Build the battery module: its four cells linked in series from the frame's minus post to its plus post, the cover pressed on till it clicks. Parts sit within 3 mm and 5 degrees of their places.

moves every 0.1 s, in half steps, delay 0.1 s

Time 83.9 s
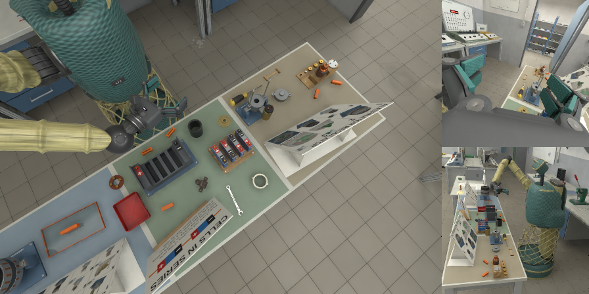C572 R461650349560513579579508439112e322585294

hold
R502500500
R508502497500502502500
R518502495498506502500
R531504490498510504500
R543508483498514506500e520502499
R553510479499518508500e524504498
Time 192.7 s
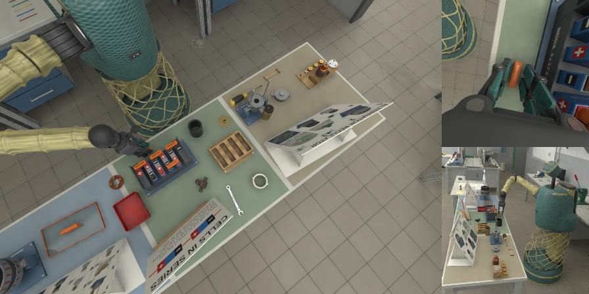C572 R415731322533594507551488415028e280647307

hold
hold
R500500500500500500473
hold
hold
hold
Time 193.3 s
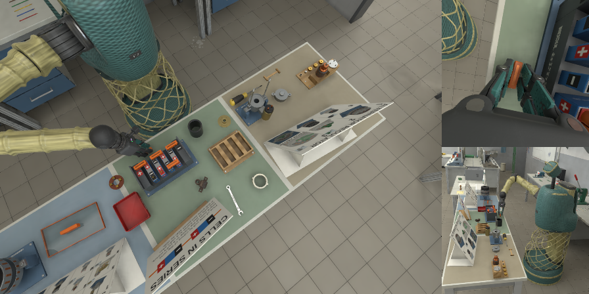C572 R414731321533594507551488415016e280647307

hold
hold
R502482500
R502462500
R502440500498500502500
R504424498496500504500
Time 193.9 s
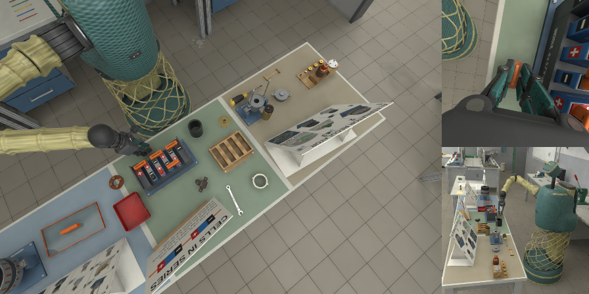C572 R414726321533594507551488415016e279644308

R507412491490500507500
R511406483485500509500
R520404473481500509500
R527410460483500509500
R539426445490498507500
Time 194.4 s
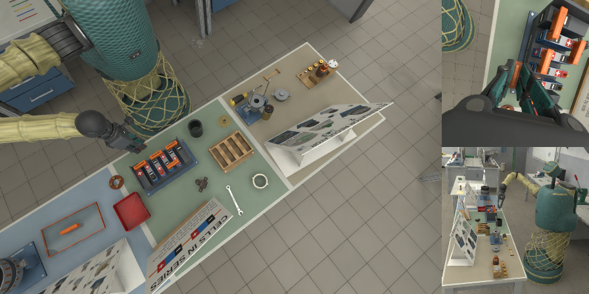C572 R417702317527596495552481417016e284630310

R548444433500496502500e544474491
R555464422514494497500e543496483
R557482420522494493500e545512477
R553508428522496493500
R544530441518496495500
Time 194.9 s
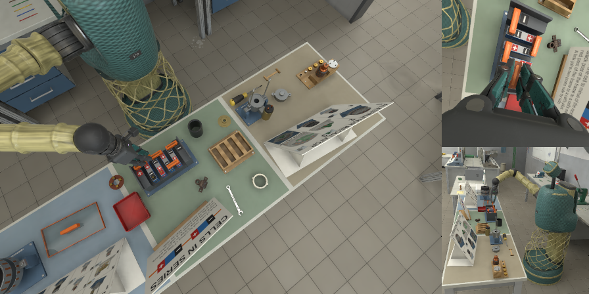C572 R431691297528596505556488418016e297629305

R528546462512496495500
R513550481506498498500
R502540496
R500524502
R500512502
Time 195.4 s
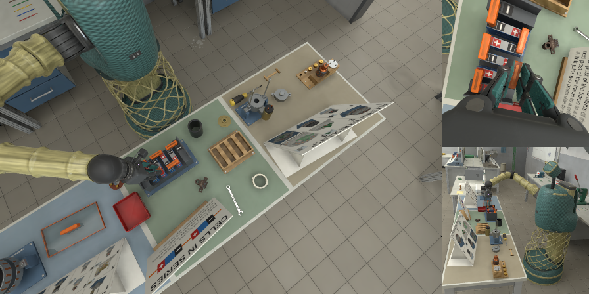C572 R436702290529595514557494418016e301633302

hold
hold
hold
hold
R500502502500500498500
R500504502498500496500
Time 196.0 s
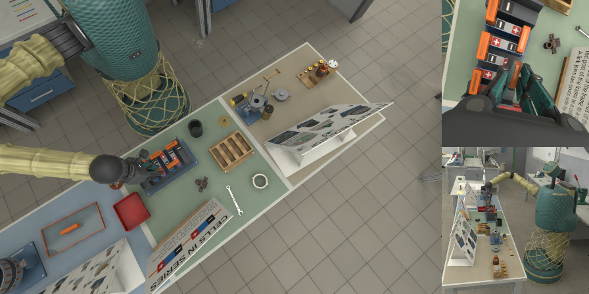C572 R436703290530595513557494418016e301634302

R500506500498502494500
R498506500497502492500
R498508500
R500508500
R502508500
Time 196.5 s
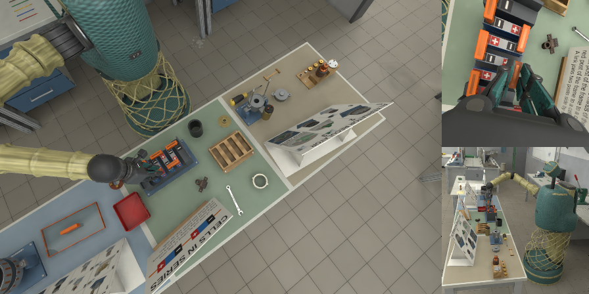C572 R435705290534593512556490418016e299636302

R502508502
R500508502
R500510502
R502510500500500498500
R500508500
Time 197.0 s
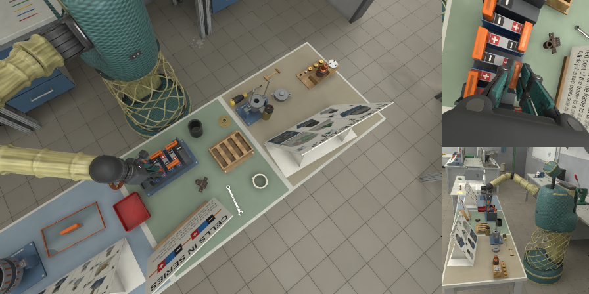C572 R435708290534593512556490418016e299637302

R500506502
hold
hold
R500502502500500500511
R500500502
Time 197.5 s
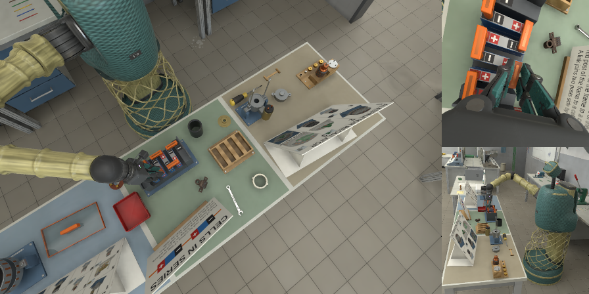C572 R435708290535593511556489418016e298637302

hold
hold
hold
R502498500
hold
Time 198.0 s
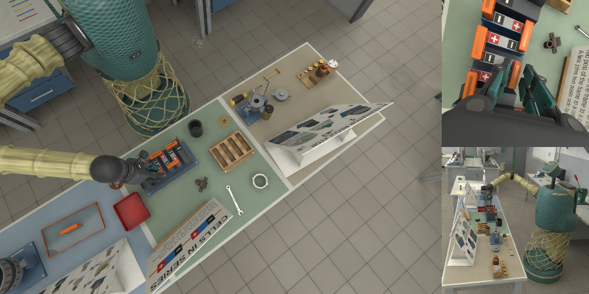C572 R435708290535593511556489418027e298637302

hold
hold
R500480502
R498460500
R486446493496502504500
R469446482493502509500
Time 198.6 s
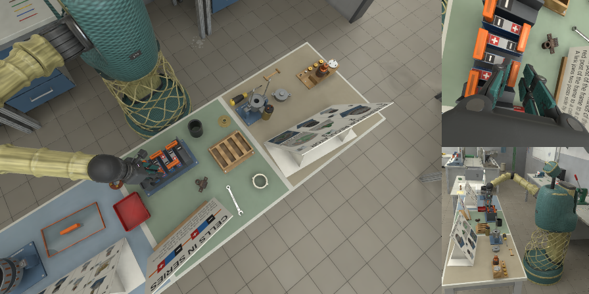C572 R435703289535593511556489418027e297634303

R446462465483504511500
R425484455475506516503
R421500453469508516500
R425508453467508516500
R423512453467508516500
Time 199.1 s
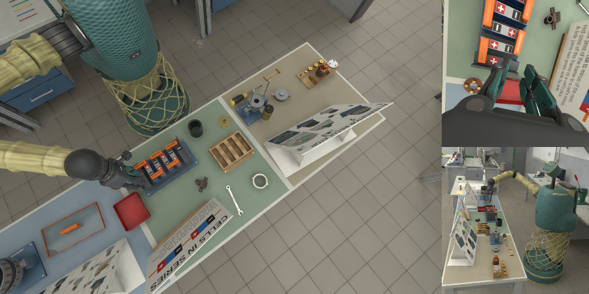C572 R418697279524597490553478418030e286632308

R417512449469508516504
R410512448477506512500e441534520
R408514446485506509503e435548520
R406514446491506509500
R408514446494506506500
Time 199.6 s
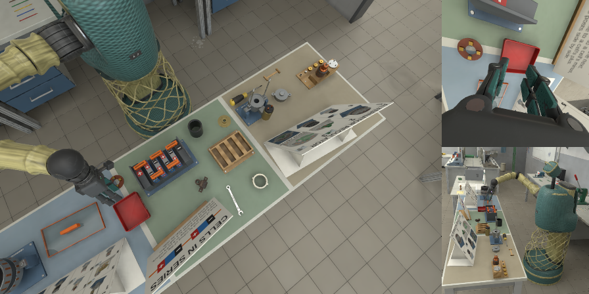C572 R395700265513594469551467421037e270642314

R408514446498506506500
R406514448502504506503
R406516448512504505500
R408516448520504505500
R408516448528504506500
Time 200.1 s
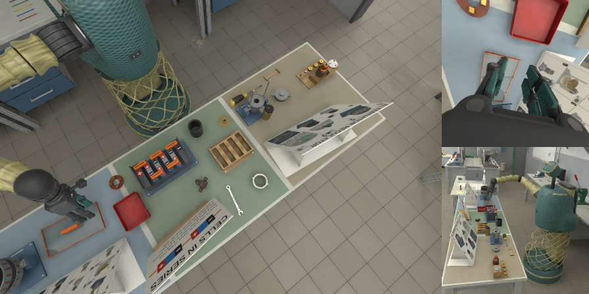C572 R370704251508596474550473417040e257653320

R411516450532504506500
R417522453531504508500
R425530459525504508500
R448540469514502507500
R467546482506502506500
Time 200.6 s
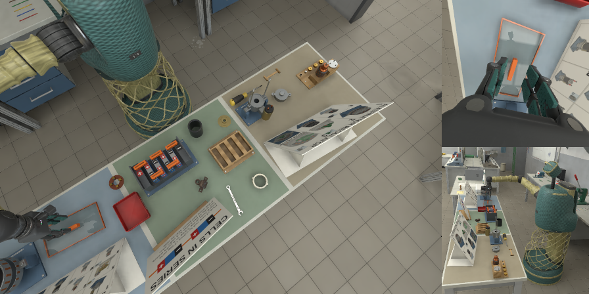C572 R348710239503600499548498412040e257655320

R486538493
R498522500
R504508504
hold
R504498504
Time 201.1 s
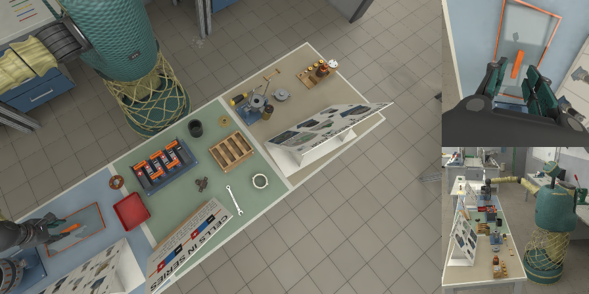C572 R344718237501600500547500412040e257656319

hold
hold
hold
hold
hold
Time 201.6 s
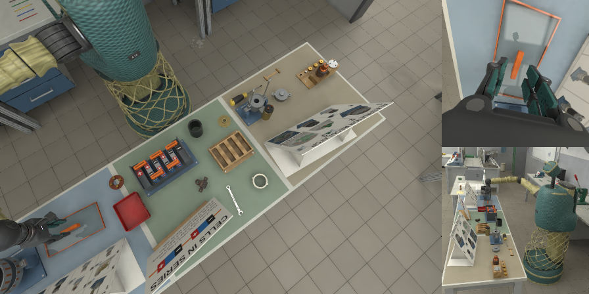C572 R345718237500600500547500412040e258656319

hold
hold
R496502498
R496504498
hold
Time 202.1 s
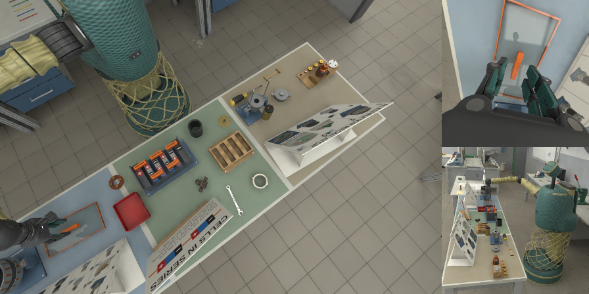C572 R345718237500600500547500412040e257656319

hold
hold
hold
R504508502500500502496
R508524501500500502492
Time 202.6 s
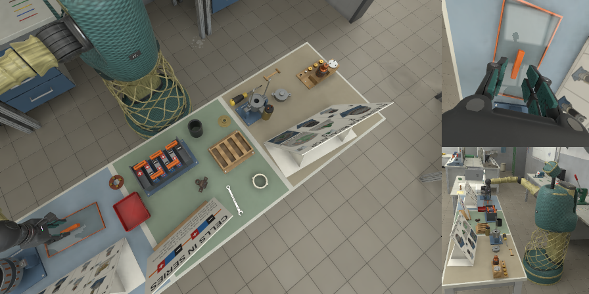C572 R344719237501600500547500412040e258656319

R508534501
R506538504
R504536504
R502530502
R500520500
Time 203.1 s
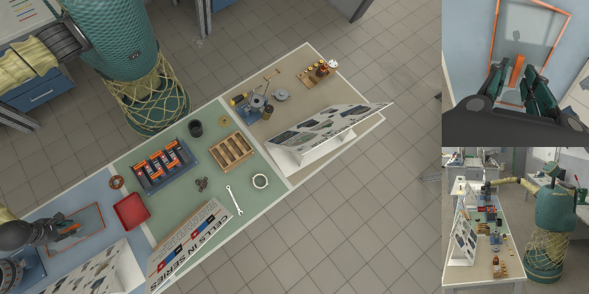C572 R346728237499600500547501412032e259657318

R500512500
R500506500
hold
hold
R498500502500500500468
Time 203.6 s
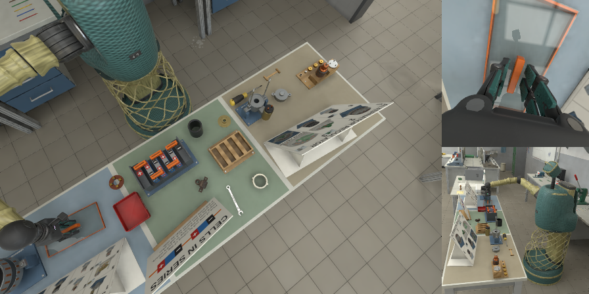C572 R346730237500600500547500412032e259657318

hold
hold
hold
hold
hold
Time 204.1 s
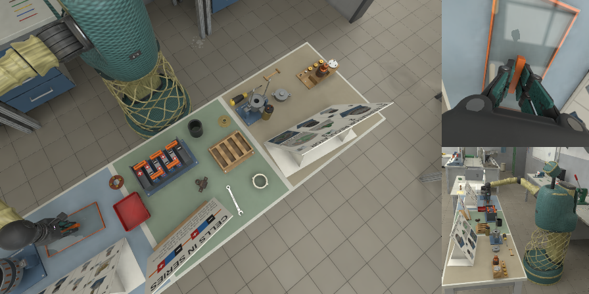C572 R345731237500600500547500412014e259658318

hold
hold
R504494502
hold
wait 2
R502478504
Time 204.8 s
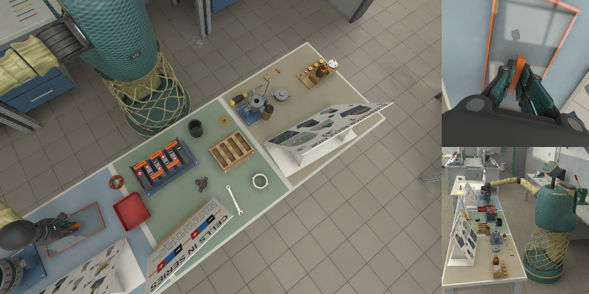C572 R346730237500600500547500412014e259657318

R504458504
R508436505498498500500
R517420511
R536416526500498500500
R555420541500498500500e512480495
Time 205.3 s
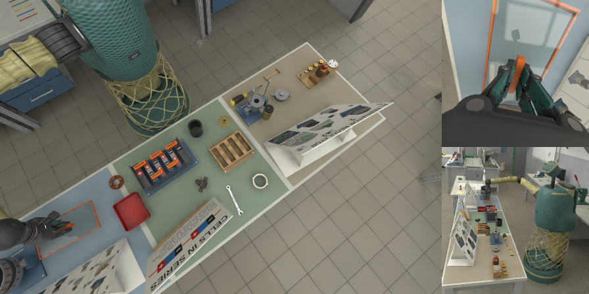C572 R349714239501600500548499412014e259653318

R570432552500498500500
R580446559500498500500
R584458561500496498500
R586468563
R586476563500498498500
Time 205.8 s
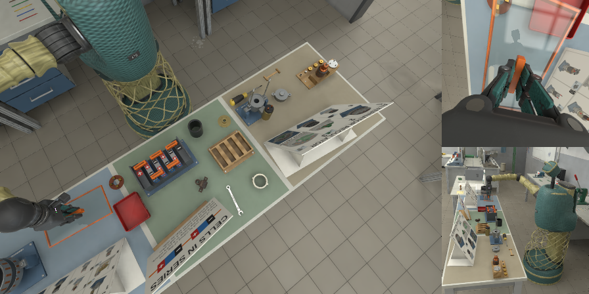C572 R370700254501600499550499414014e266644315

R584482561500496498500
R582486559500496496500
R580488557
R580490557500498496500
R586486561500496496500
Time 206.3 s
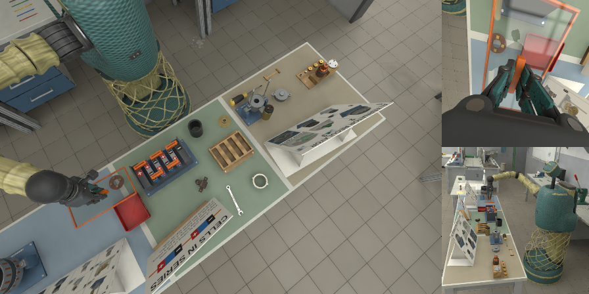C572 R392696270502600498552497415014e278634312

R588482564
R588482564500496498500e561466484
R586486563
R584488561500498496500
R586486563500498496500
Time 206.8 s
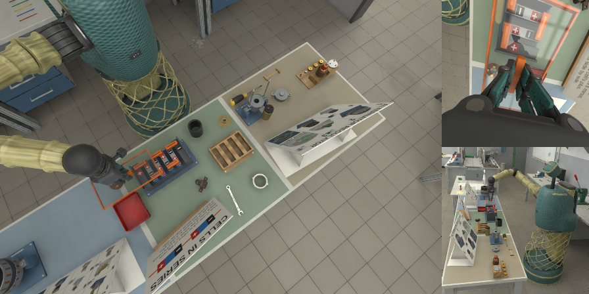C572 R415692287504600497555496417014e296623308

R588486564500496496500
R584494561
R574504553500498498500
R555522541500498498500
R536536526
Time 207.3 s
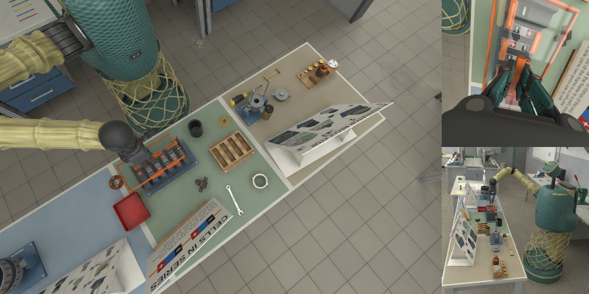C572 R436692302505600497557494418014e315615306

R519536511
R506524502
R500512500
hold
hold
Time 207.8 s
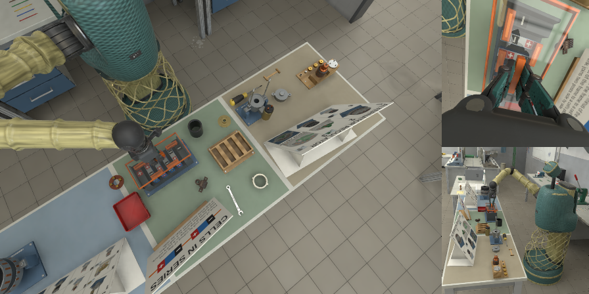C572 R438698303506600497557494418014e317616305

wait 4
R500500500
hold
hold
hold
R500500502
R498504502
R498508500500500498500
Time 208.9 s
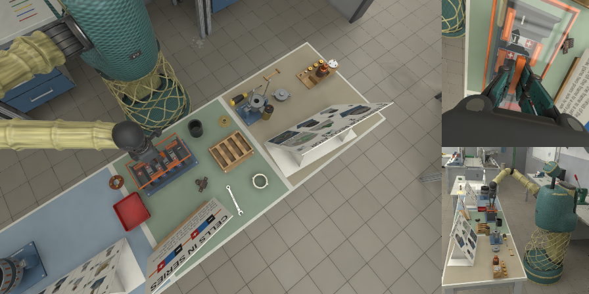C572 R438698303506600497557494418014e317617305

R498508500
R498508500
R498508500
R498508500
R500510502
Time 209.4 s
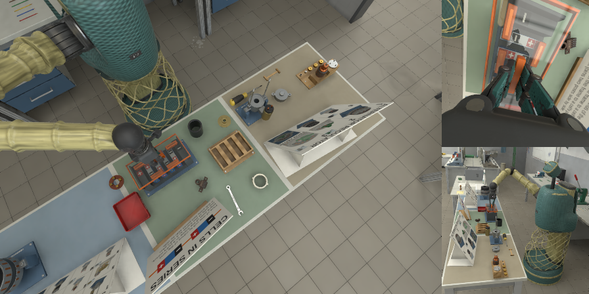C572 R437701303507600497557494418014e316618305

R502508502
R504504504
R504502506
R504502504498500502500
R502502502
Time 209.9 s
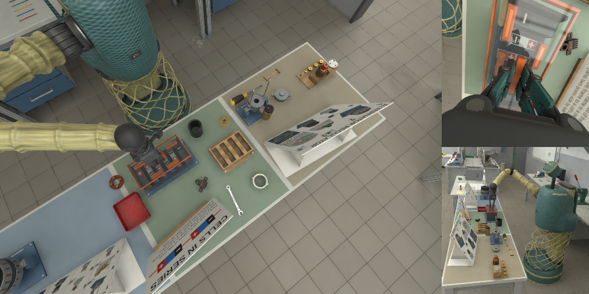C572 R438703304506600496557494418014e318618304

R502502502496500502500
R502502500496500502500
R504500496
R504500494502500502500
R502502496504500504500
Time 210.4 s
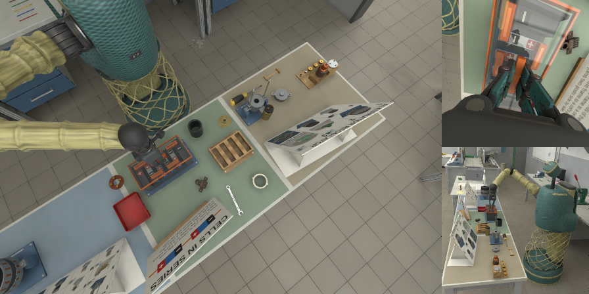C572 R438704303504600495557494418014e320617304

R502504498506500504500
R504506498506500504500
R502506498504500504500
R500508500
R500510502
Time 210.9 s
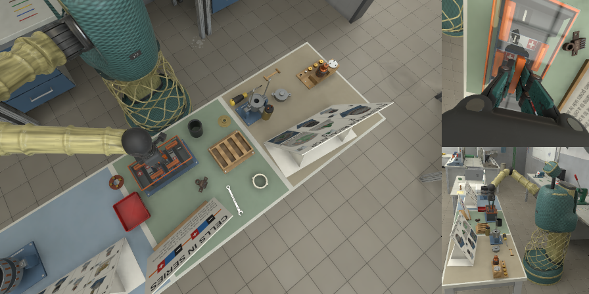C572 R439705303500600500557500418014e322618303

R498514502
R498518502
R500522502
R500522500
hold
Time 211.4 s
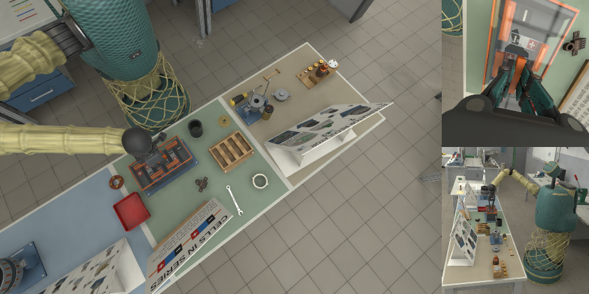C572 R438705303501600499557499418014e322618303

hold
R500512500
R500502500
R500496500
R500494500
R500492500
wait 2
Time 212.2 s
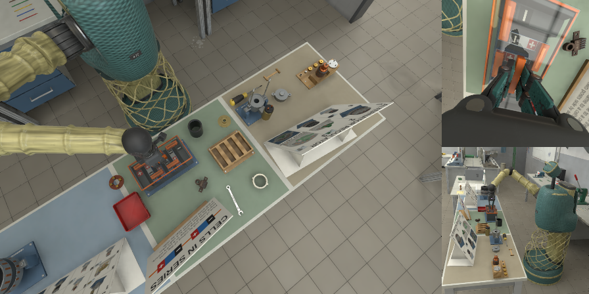C572 R438705303501600500557499418014e322618304

R500496500
R500500500502500500518
hold
hold
R500500502
R500496502500500500504
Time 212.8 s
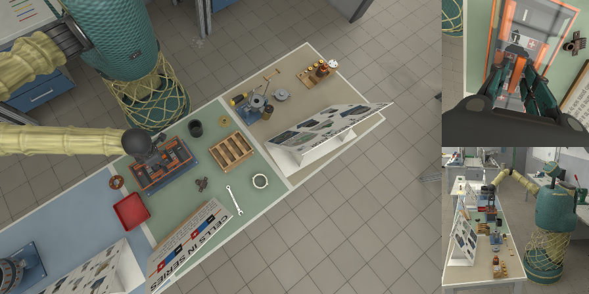C572 R438705303501600500557500418032e322618303

R500482502
R500462502500500500505
R498440504
R495424508498500498505
R487422517490500493500
